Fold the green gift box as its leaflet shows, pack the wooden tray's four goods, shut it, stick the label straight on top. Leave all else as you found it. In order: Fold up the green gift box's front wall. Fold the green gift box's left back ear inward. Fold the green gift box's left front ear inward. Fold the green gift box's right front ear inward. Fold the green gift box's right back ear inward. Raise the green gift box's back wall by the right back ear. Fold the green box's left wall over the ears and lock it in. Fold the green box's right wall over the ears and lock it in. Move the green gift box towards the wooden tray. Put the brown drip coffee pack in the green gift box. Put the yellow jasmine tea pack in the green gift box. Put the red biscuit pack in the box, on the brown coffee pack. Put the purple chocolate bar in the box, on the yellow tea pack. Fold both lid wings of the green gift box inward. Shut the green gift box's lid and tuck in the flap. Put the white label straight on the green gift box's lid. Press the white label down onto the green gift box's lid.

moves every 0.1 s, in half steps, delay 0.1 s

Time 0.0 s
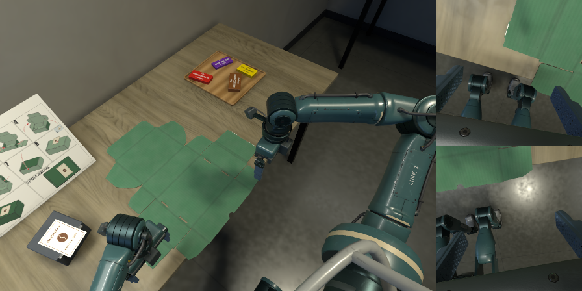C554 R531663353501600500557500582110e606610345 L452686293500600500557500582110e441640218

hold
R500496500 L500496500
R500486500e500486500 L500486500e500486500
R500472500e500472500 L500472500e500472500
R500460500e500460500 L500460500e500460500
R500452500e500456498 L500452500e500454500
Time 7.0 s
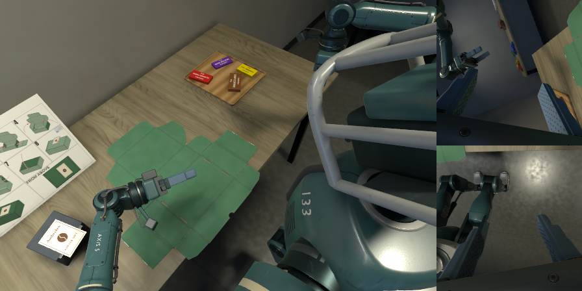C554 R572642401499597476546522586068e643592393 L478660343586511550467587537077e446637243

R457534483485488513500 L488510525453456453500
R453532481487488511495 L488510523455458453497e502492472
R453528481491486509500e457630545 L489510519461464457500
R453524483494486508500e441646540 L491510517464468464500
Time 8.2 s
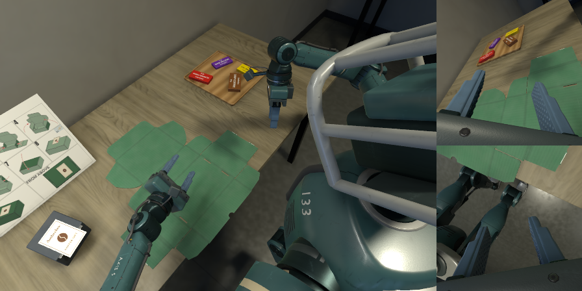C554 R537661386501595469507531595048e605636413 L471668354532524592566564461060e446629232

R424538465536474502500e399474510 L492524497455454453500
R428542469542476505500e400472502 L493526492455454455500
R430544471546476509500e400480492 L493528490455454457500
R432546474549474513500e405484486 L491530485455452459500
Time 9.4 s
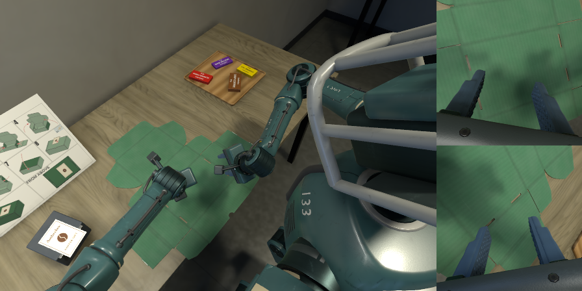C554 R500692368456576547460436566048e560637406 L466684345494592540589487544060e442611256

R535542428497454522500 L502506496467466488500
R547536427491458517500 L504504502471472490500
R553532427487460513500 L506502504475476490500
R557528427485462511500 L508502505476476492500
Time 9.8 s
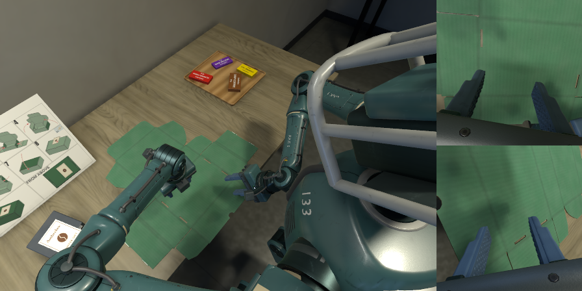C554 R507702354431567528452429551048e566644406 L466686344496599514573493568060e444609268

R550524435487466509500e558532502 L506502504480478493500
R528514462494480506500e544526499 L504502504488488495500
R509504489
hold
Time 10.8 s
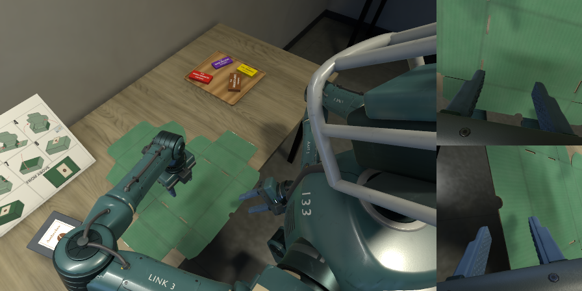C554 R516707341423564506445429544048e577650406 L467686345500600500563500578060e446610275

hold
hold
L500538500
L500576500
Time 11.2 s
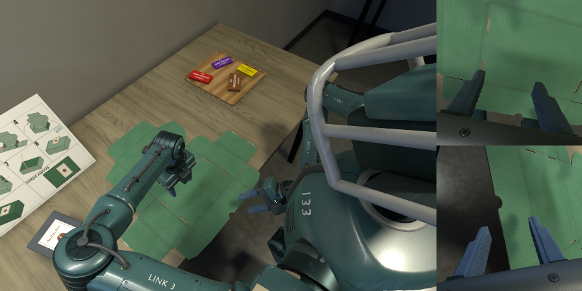C554 R516707341423564506445429544048e577650406 L467687345500600500563500578060e446610275

L502596498e505544514
L500592500
L500584500
L500574500
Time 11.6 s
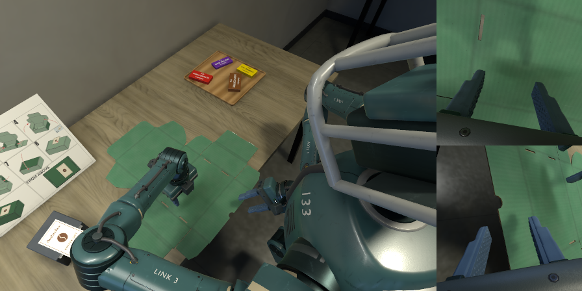C554 R516707341423564506445429544048e577650407 L467706345500600500563500578060e447618278

L500554498
L500536498
L500516500
R500500500
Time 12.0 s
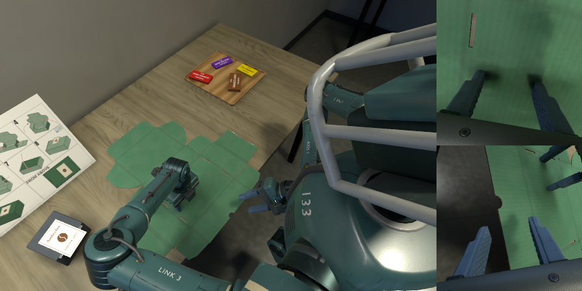C554 R516707341423564506445429544048e577650407 L467715345500600500563500578060e449626280

hold
hold
R490516507e512506501 L500516500
R479534517e524514498 L500522502
R475540522500498500500 L500524502
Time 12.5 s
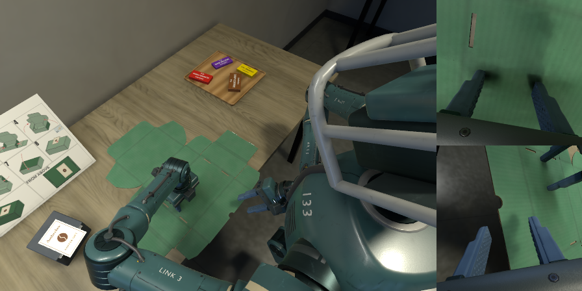C554 R515709342423564506445429544048e577651406 L467715345500600500563500578060e449626280

R475534522
R475524520
R477514519
R481498515
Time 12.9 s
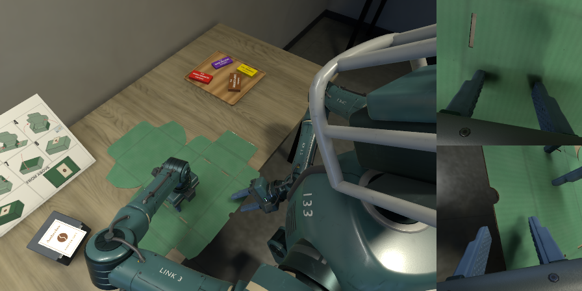C554 R510715346423563506445429544048e579652406 L467715345500600500563500578060e449626280

R485484513500500500491
R487478511
R487476511500500500482
R485478513 L500524500
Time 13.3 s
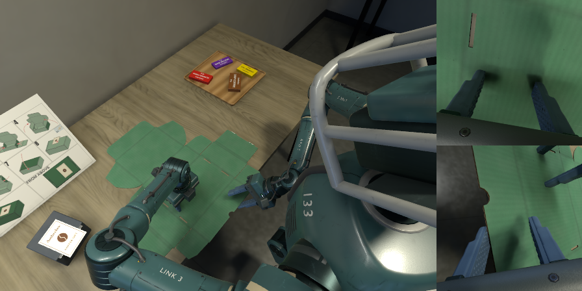C554 R508713348423564505445429544048e579649407 L467715345500600500563500578060e449626280

R483480513500500502470
R481484515
R481488517500502500460e490484505
R483494513
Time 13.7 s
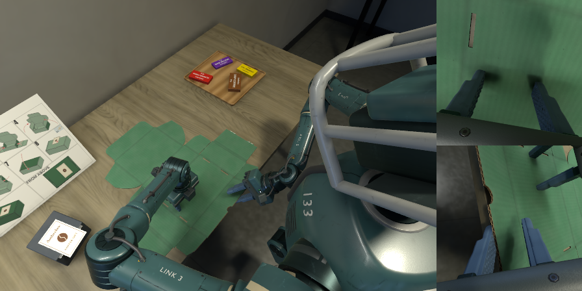C554 R506709350423564505445430544027e579647409 L467715345500600500562500578060e449626280

R487500509
R489502509498500498500
R491504509496500494500
R494506508489500483500
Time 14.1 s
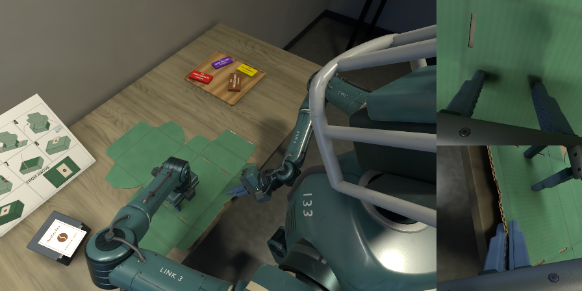C554 R504708351424564504444430545003e578644410 L467715345500600500562500578060e449626280

R491504509480500473500
R489504511474500466500
R491504511472500462500
R491508511472500462500
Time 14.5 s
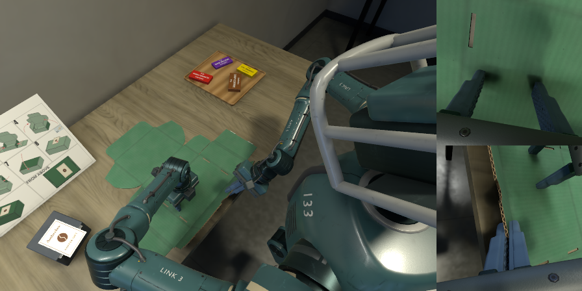C554 R502706353435576495434447553002e575636412 L467715345499600500562500578060e449626280

R493510512472500460500
R495512512472498460500
R497516514473498458500
R497518514476500460500e449438487
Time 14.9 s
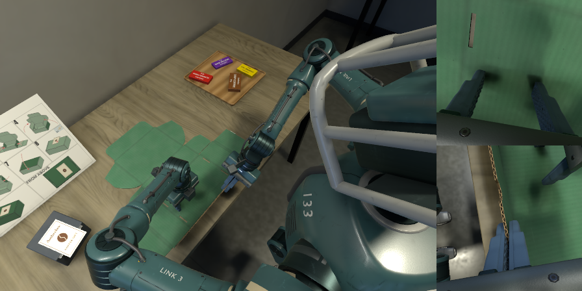C554 R499704354454586479425475561003e569621413 L467715345499600500562500578060e449626280

R497520516478500463500e467476490
R501520512484500469500
hold
hold
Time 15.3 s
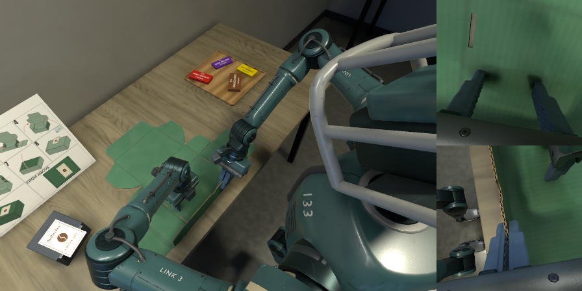C554 R497703356469589465423498563002e563613412 L467715345500600500562500578060e449626280

R512522503501498492500
hold
hold
L498518496500502498493
R508514503 L491490491504502496500
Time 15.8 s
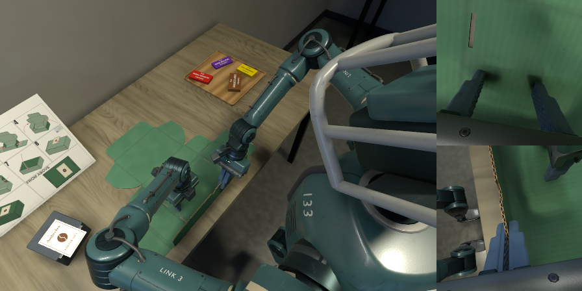C554 R497703356469589465423498563002e563613412 L467715345500600500562500578060e449626280

R504508500 L477460485512502493483
R502500500 L457440483521502491500e471468422
R502494500500498496500 L437444478525504490487e474472410
R502490500496500500500 L417458477529504486500e480488403
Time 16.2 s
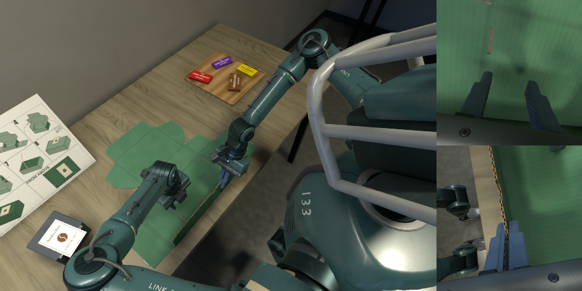C554 R497702356471589465422500563002e563613412 L461707342504599510563489577038e445623271

R502490502494500504500 L403470474531502484485e488504401
R504488502492500503500 L397472473531502484500e496512410
R504488504492500505500 L399470474533504486478e501516426
R504490504492500505500 L399468474533504486500
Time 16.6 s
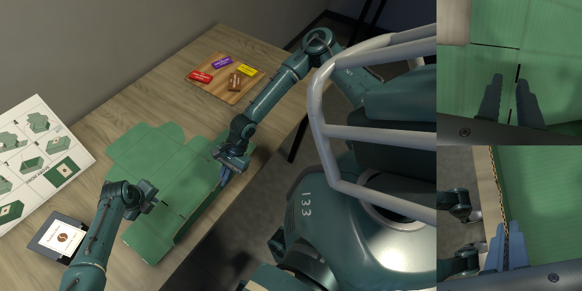C554 R497700357469587461422501563002e566613413 L441700337516593532562465571015e443622251

R504488504492500505500 L401468476531504488500
R504488502492500505500 L411480482525504490500
R504490502492500505500 L428498493518504493500
R502494502494500504500 L457532507510502497500
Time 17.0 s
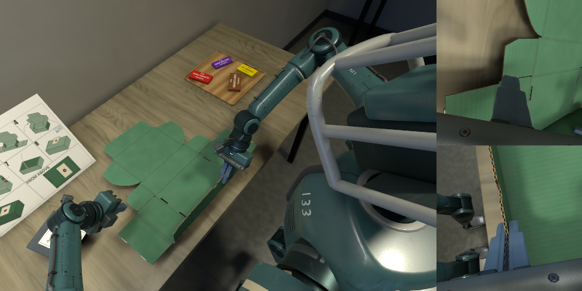C554 R498697357466584457422500563002e571614414 L421694332525583549559446560000e444627242

L481560517
L502568526
L516558531
L522538529
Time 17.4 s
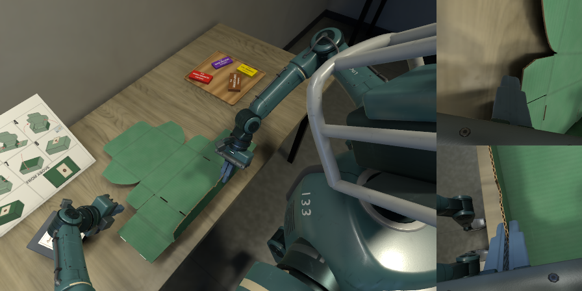C554 R498697358465583456422500563002e573614415 L418705336526581552559444558000e445634249

L520516525e501502518
L517484521
L513458519
R496504496498498500500 L517456517502500498500
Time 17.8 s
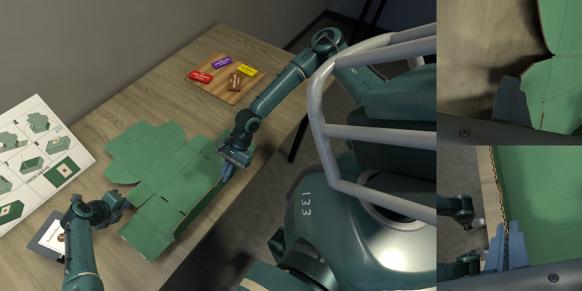C554 R498697358465583457423501563002e573614415 L422706341525582552559444558000e445635252

R494508494502498498500 L519466519
R495514492506498494500 L520484525
R495518490508498493500 L524496530500498500500
R497522492508498493500 L528508534498498502500
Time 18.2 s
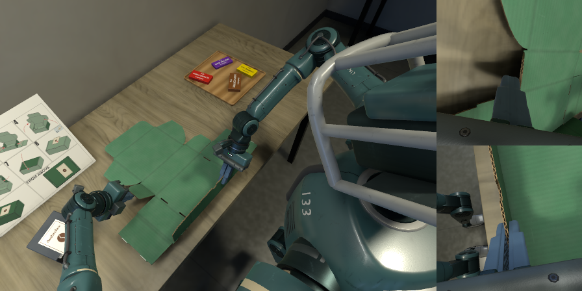C554 R497699357468586460423501563002e570614414 L425700346526581552559444558000e444632252

R497522492508498493500 L530512538498498504500
R498520494504498494500 L533516542494498506500e502492538
R498518494502498496500 L535518546490496507500e503488548
R502514498 L537520548485496509500e507486555
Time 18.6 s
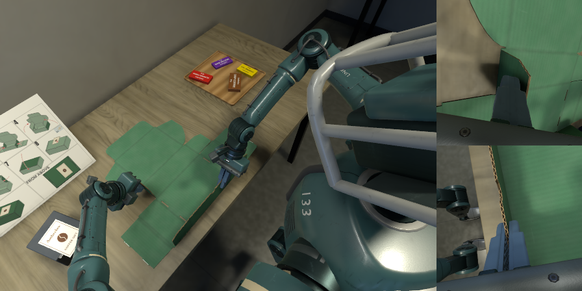C554 R497703356471589465423500563002e563613412 L432703354522584550559448561000e445632258

R502512498e486498495 L535526544485496511500e508488561
L528530536483498513500e512490559
L522532529483498513500
L517532523485496511500
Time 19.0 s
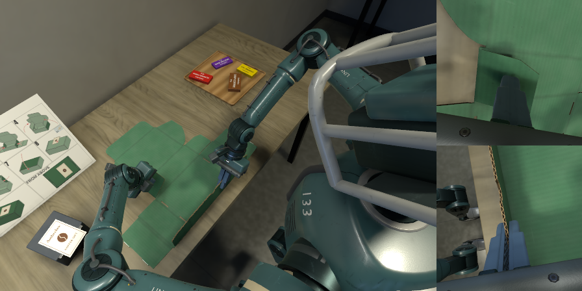C554 R496703356471589465423500563002e562613411 L439708362514590540562460568000e446629270

L511530517487496511500
L503520508
hold
hold
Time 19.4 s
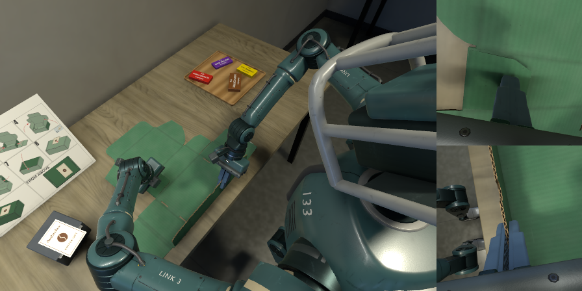C554 R496703356471589465423500563002e562613411 L441713365507594534563469572000e449629279

hold
R502508498 L505472490504516504512
R500504500 L513440481507534508500
R500502500 L522430463511544511500e472454438
R500500500 L533440450511550513522
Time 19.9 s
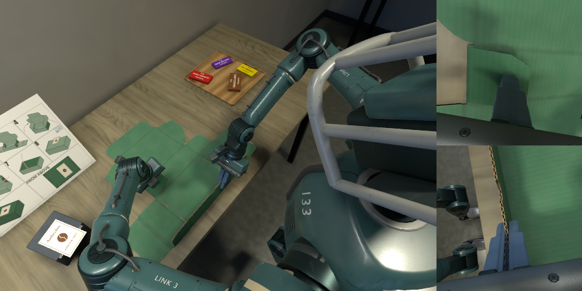C554 R496703356471589465423500563002e562613411 L442707363508593536571470563000e447626274

L542456431513556515500
L551462419515560515537
R500504498 L556470409515562515500e492484399
R500506498 L556470409515564515535e500486404
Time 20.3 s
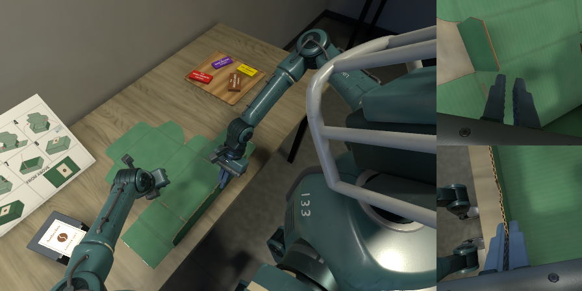C554 R496703356472589465422500563002e562613411 L450697349513591540592474528016e443620256

R502512500 L556474407513564515500e506490406
R502518500 L556480407513562515522e512494409
R502520500 L556488407513560515500e518500409
L554498407513558515500e524502413
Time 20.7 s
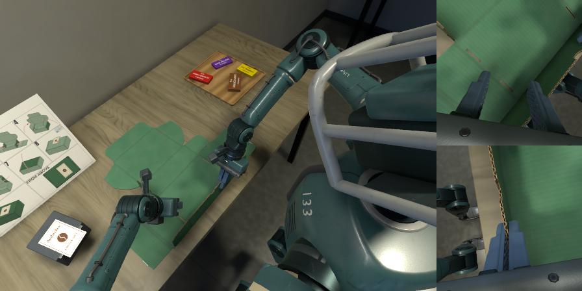C554 R496703356471589465422500563002e562613411 L462691330522588542597485482052e444617236

L552512411511552513500e525502419
L545522419509546511500
L534540440508534506500
L518556463504520504500
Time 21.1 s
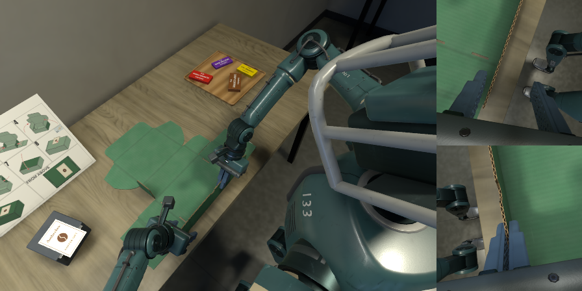C554 R496703356471589465422500563002e562613411 L473692311529587540584497446056e449618219

L503566488502510502500
L490564503
L475548516
L462526528
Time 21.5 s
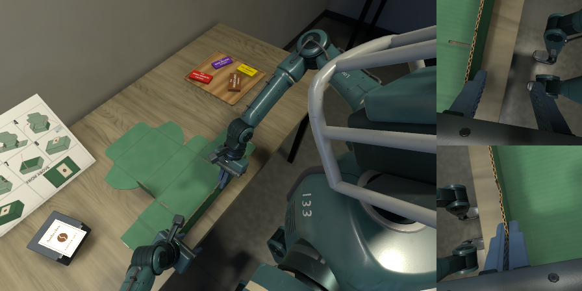C554 R496703356471589465422500563002e562613411 L475704307531586539578500438056e449622219

L459510541
L465504550
L478502557e485502553
L494500558e484498557
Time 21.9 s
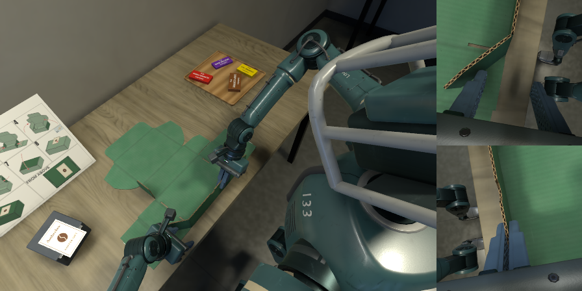C554 R496703356471589465422500563002e562613411 L468708314531586539578500437056e447624226

L508500557
L517502555500498500497
L523500548
L528500538500500500486
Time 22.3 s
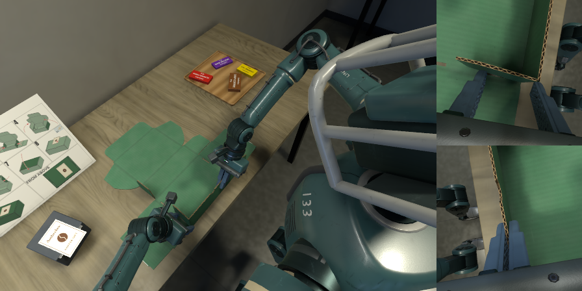C554 R496703356471589465422500563002e562613411 L469708326531587539578500438054e444625238

L526500526
L523500519502500500483
L519502511
L515500511500500500490
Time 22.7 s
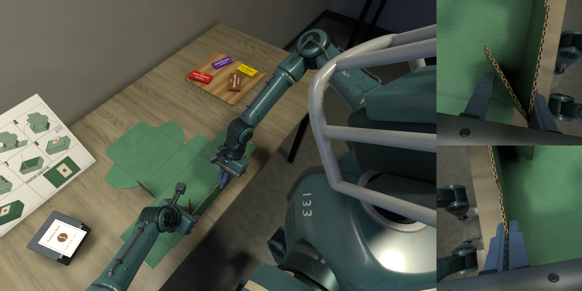C554 R496703356471589465423500563002e562613411 L475708331531587539578500438032e443626244

L514500507500500500487
L510500505500500500490
L506500502502498500492
L504498500502500500494
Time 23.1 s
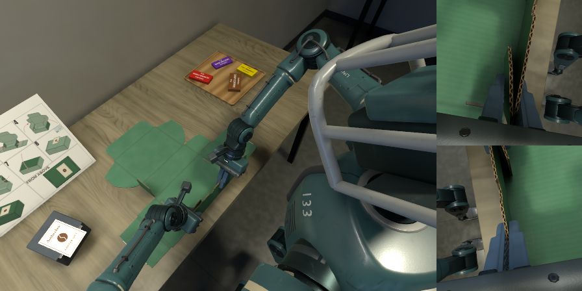C554 R496703356471589465423500564002e562613411 L478708332531587539578500438013e443626246

L500494500500500498503
L496486500500500498515
L492474497498502500500
L490466495496502504509
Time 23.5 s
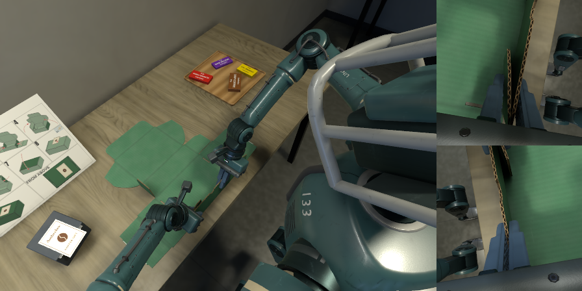C554 R496703356471589465423500564002e562613411 L478707332531587540579500438020e443625245

L494448496492500507500e496460500
L500436498487500509500e495448512
L508448505483500513500
L513472511479500515500
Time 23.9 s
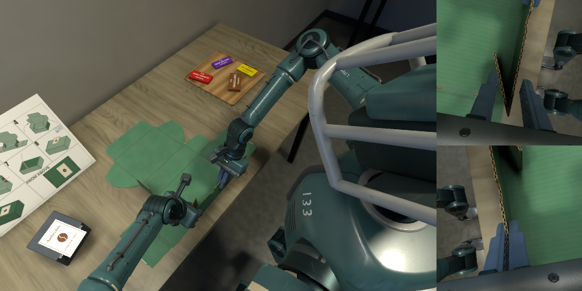C554 R496703356471589466423500564002e562613411 L477696331527590535578501438029e443618245

L517496515481500513500
L517516517483500511500
L515540515490500507500
L511558515496500504496
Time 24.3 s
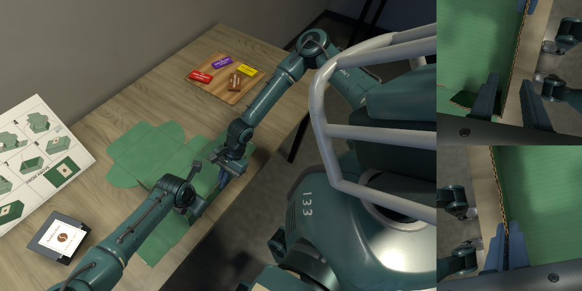C554 R496703356471589466423500564002e562613411 L481694334517596522578500438029e443613257

L509560513
L505548510500500500486
L504528506
L500512502
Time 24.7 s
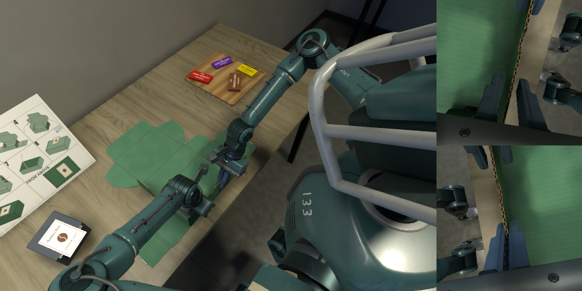C554 R496703356471589466423500564002e562613411 L483705336516597520578500438016e444620264

hold
L498500502500500498488
hold
hold
